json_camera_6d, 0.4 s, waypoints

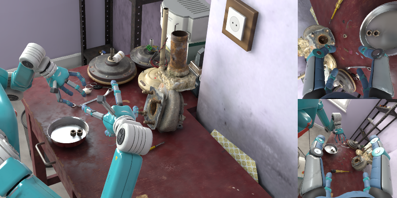R -105 27 1371, -33 -32 89, 93 3 36, 126, tips 0 -73 123, 72 0 123, 0 72 123, -72 0 123. L -259 -19 1779, 62 58 53, -48 81 -33, 74, tips 0 44 124, 44 0 123, 0 -44 123, -44 0 123. Camera 1227, 5 -80 -60
{"right": {"position": [-0.105, 0.027, 1.371], "rotation": [0.138, -0.946, -0.295, 0.934, 0.025, 0.357], "gripper": 0.126, "thumb": [0.000, -0.073, 0.123], "index": [0.072, 0.000, 0.123], "middle": [0.000, 0.072, 0.123], "ring": [-0.072, 0.000, 0.123]}, "left": {"position": [-0.259, -0.019, 1.779], "rotation": [0.623, 0.048, -0.781, -0.480, 0.811, -0.334], "gripper": 0.074, "thumb": [0.000, 0.044, 0.124], "index": [0.044, 0.000, 0.123], "middle": [0.000, -0.044, 0.123], "ring": [-0.044, 0.000, 0.123]}}

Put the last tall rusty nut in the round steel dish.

{"done": true}
